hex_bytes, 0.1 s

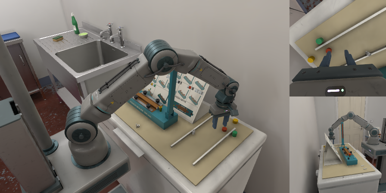R 320 700 712, 1 100 -1, -97 1 -24, 44. Base. Camera 764, -4 58 81, 100 6 0

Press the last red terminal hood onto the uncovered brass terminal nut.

7FC7898257F97FE7A099A800800800
